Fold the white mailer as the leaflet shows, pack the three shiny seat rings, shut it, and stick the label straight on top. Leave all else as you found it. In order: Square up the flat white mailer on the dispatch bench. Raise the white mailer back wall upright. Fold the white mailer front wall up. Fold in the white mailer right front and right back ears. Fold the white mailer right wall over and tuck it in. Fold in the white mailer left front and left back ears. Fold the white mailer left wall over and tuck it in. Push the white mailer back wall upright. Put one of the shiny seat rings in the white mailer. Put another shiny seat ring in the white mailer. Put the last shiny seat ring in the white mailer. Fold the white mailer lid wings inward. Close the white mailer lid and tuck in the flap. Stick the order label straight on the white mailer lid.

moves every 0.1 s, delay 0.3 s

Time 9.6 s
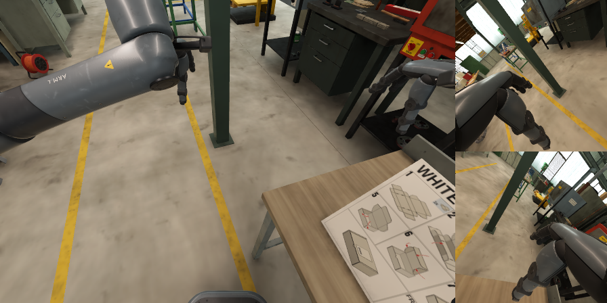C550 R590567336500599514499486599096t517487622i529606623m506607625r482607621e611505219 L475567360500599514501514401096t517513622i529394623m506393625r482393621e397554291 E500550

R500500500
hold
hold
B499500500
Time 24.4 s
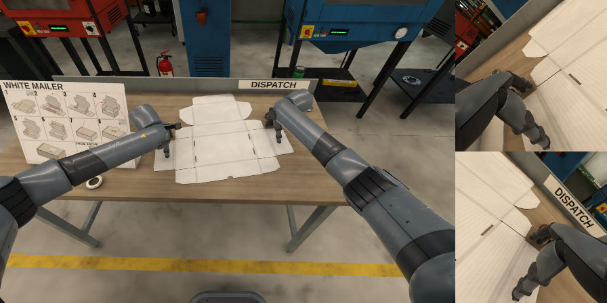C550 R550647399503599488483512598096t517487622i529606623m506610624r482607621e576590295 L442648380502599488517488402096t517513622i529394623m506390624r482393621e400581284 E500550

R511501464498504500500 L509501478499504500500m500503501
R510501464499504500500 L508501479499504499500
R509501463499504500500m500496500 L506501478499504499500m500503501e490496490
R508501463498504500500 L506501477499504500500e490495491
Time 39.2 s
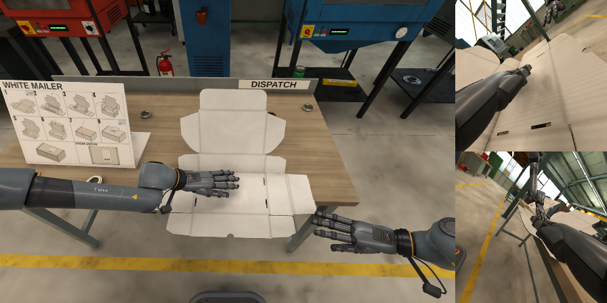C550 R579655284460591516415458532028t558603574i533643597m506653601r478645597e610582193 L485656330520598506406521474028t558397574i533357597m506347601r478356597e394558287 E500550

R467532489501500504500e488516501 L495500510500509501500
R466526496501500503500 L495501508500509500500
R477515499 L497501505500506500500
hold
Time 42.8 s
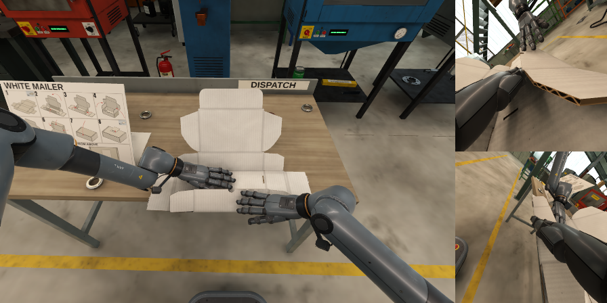C550 R533652307489599506406488533028t558603574i533643597m506653601r477650589e606603223 L481662339525597500403525500028t558397574i533359598m506347601r478357598e408555300 E500550

Rr501494508 Lr500501502
Rr501494509 Li499503504r500503503
Rr501493509 Li500503503r501505505
Rr501493510 Lr500500499
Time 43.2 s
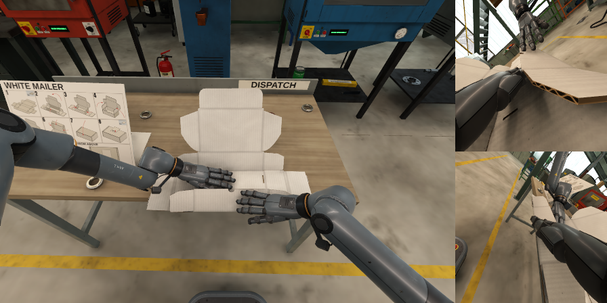C550 R533652307489599506407488533028t558603574i533643597m506653601r478649590e606603223 L481662339525597500403525500028t558397574i533358598m506347601r478356598e408555300 E500550

Rr501492511
Rr501491511 Lr500498497
Li500502501
Rr501490511 Li500501501r500499497
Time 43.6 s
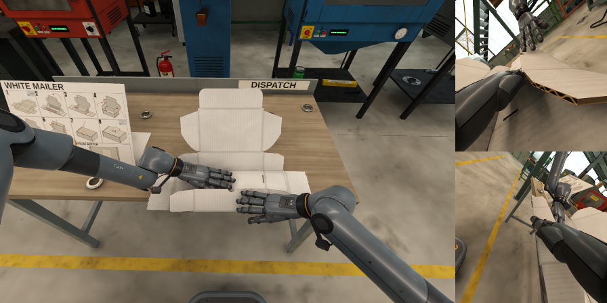C550 R532652307489599507407487533028t558603574i533643597m506653601r478648592e606603223 L481662339526597501403526500027t558397574i533359599m506348602r478358600e408555300 E500550

Re511493513 Li500501500m500507508r500499497
Rr501490510e524480523 Li500501500r500499496
R504509502r501492508e528472529 Li500501499r500499496
Re525470530 Li500501499m500507507r500503501
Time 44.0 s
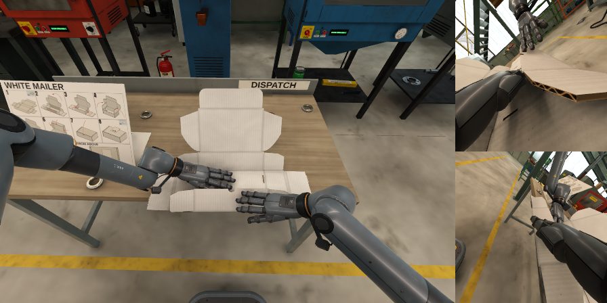C550 R532651307488599508407486533028t558603574i533643597m506653601r478645597e608602224 L481662339526597500403526500027t558397574i533359599m506347602r478357599e408555300 E500550

Re521470531 Li500500498m500506507r500499499
Rr501493506e517471531 Li500499497r500501502
R504509502r501493506e513473530 Li500499496m500509508r500500501
Rr501494505e509475529 Li500498496m500511511
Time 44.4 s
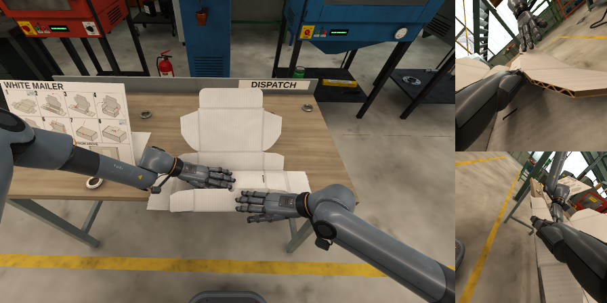C550 R532650307488599508407486533028t558603574i533643597m506653601r478644598e620588234 L481662339525597500403525500028t558397574i533358597m506346601r478357597e408554300 E500550

Rr501495504e506477527 Li500498495m500511510
Rr501496503e504479526 Li500500498m500510510
Rr500497502e502481525 Li500502503
Rr500498501e501483522 Li500500502r500501502
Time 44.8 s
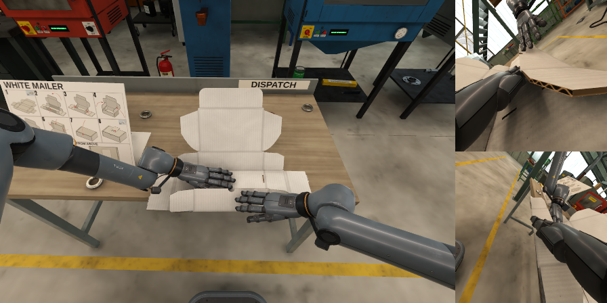C550 R532650307488599507407486534028t558603574i533643597m506653601r478644598e624578242 L481662339525597500403525500029t558397574i534356594m506346600r478356596e408554300 E500550

Rr500498500e498486522 Li500500502
R504509503e498486522 L500507498i500501502
Rr500499500e497486522
Rr500498500e496487521 Li500502502m500511511
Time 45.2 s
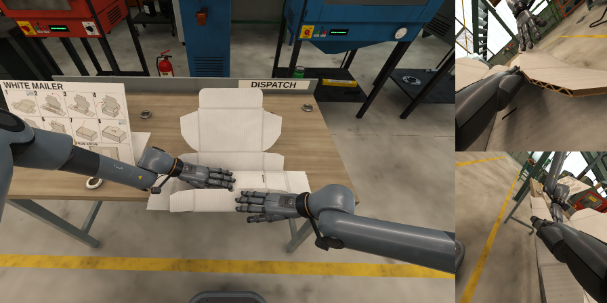C550 R532651307488599506407487534028t558603574i533643597m506653601r478646595e626567252 L481662339525597501403525500030t558397574i534355594m506346599r478355596e408555300 E500550

Rr500496502e496489518 Li500502502
Rr501495504e497489516 Li500502502m500511512
Rr501495506e496488517 Li500502502m500511512
Rr501494508e496489516 Li500502503m500512512
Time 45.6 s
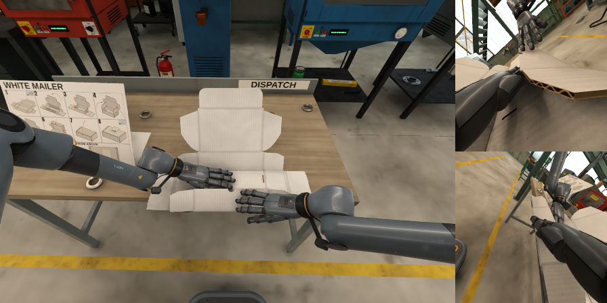C550 R532652307489599505407488534028t558603574i533643597m506653601r478648590e626562257 L481662339525597501403525500029t558397574i533356595m506346600r478355596e408554300 E500550

Rr501494509e496491514 Lm500512512
R502499496r501494509e498490507
R502487485498501498500r501493509e503484494 Lm500512512
R501485475499501501500r501494508e506489481
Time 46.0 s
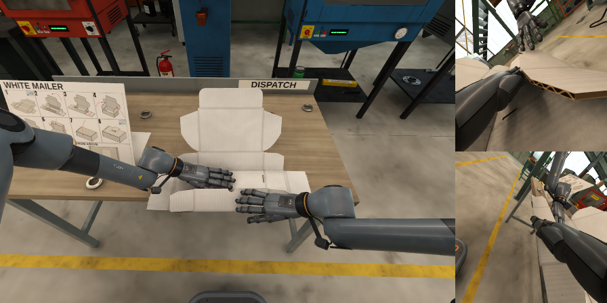C550 R532651307489599505407488534028t558603574i533643597m506653601r478648590e625557262 L481662339525597501403525500029t558397574i533357596m506346600r478355597e408554300 E500550

R500491469501501503500r501495507e508498471 Lm500513513r500501501
R503499471501501504500
R509504476501501504500r500499502 Li500501501
R513506479501501504500r500503497
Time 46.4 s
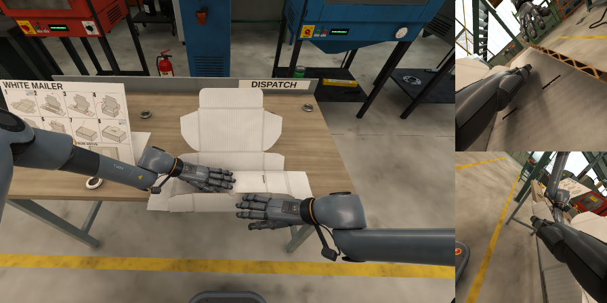C550 R532646298487599505407486535028t558603574i533643597m506653601r478642599e626552258 L481662338525597500403525501029t558397574i533357596m506346600r478356597e408554300 E500550

R513507481501500503500r500504495 L499503497m500513513
R510508487r500504496 L498493496500500505500i500502502
R506507494 L498488496
L498493498500500504500i500500499m500510509
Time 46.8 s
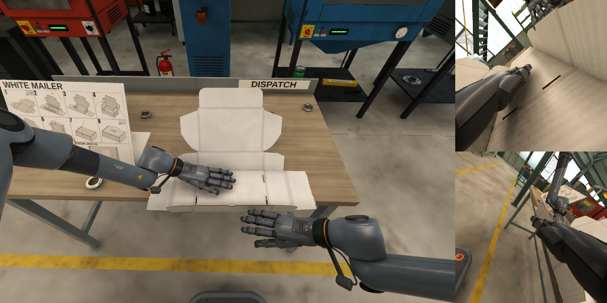C550 R535647288481598508409480535028t558603574i533643597m506653601r478641600e629554244 L481662338525597500403525501029t558397574i533357596m506347601r478356597e408554300 E500550

R501502500 Lm500508507r500500499
L499501500m500506505
Lm500504504r500499499
R500498500 L499499500m500503502
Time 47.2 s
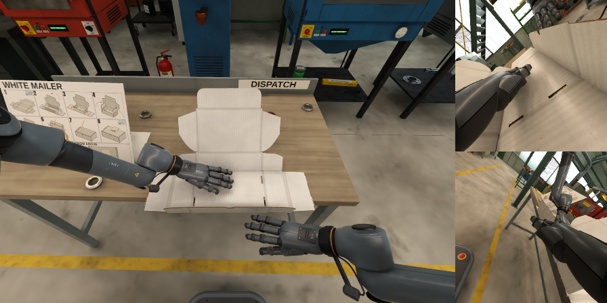C550 R537649285481598508409479535028t558603574i533643597m506653601r478645597e629554238 L480658337522598500402522500024t558397574i533358597m506355610r478357598e407550299 E500550

R499492500e500493501 L499493500m500502501e503490502
R499484500e500485501 L499485500m500501500e502482501
R500478500e500478500 L500478500m500494494e501478501
R500477500e500477500 L500477499m500491491e500477500
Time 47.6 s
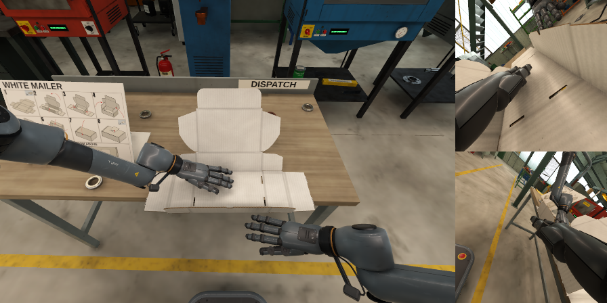C550 R537648285481598508409479535028t558603574i533643597m506653601r478644597e629554238 L480658337521598500402521500023t558397574i533358596m506356611r478355597e407549299 E500550

R500480499e500481500 L500480500m500492492e502480500
R500488500e500488500 L500488500m500495495e502487501
hold
hold
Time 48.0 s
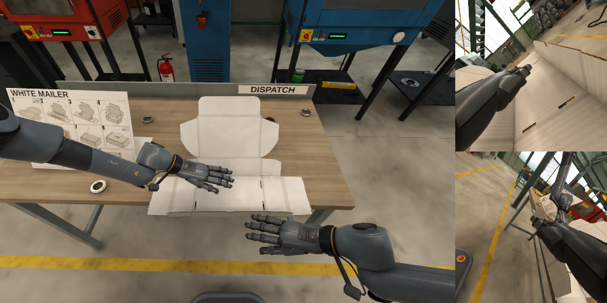C550 R537648285481598508409479535028t558603574i533643597m506653601r478644597e629555238 L480657337521598500402521500026t558397574i533358596m506351605r478356597e407549299 E500550

hold
hold
hold
R503499508 L504495495499492501500
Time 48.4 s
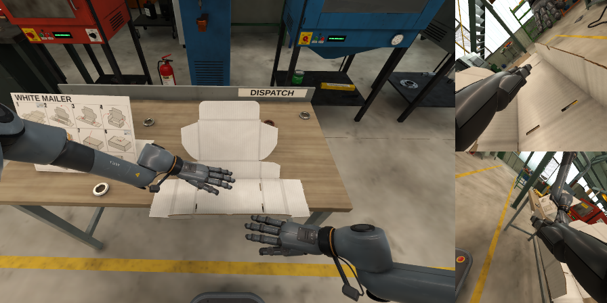C550 R537649285481598508409479535028t558603574i533643597m506653601r478644597e629555238 L480659337521598500402521500028t558397574i533358596m506347601r478356597e407549299 E500550

R505498516 L508491490498484503500
R506498519499499500500 L510490487497482503500
R506498519 L510490487497482503500
R507498520 L509490488497482503500
R505498519500499500500 L508489488498482503500
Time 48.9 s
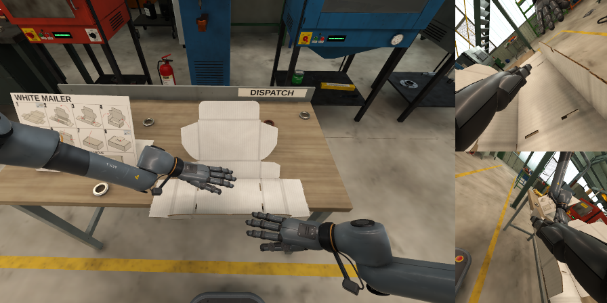C550 R538649288481598508409479535028t558603574i533643597m506653601r478644597e629554240 L482657335519598501402519489028t558397574i533358596m506347601r478356597e403549296 E500550

R504498520 L508490488498482503500
R503498520500499499500 L508490488498482503500
R502498520499499498500 L509490489498482503500
R501498520499499498500 L509490489498481503500
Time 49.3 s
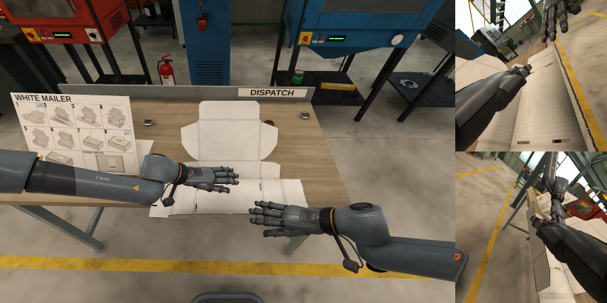C550 R541648297481598507408480534028t558603574i533643597m506653601r478644597e629551247 L486653329514599501408513462028t558397574i533358596m506347601r478356597e393557286 E500550

R499498521499499497500 L510490488498481503500e501518493
R499498520499499497500 L510490488498482503500
R499497521499499497500 L510490488497482503500
R499497521499499497500 L510490488497482503500
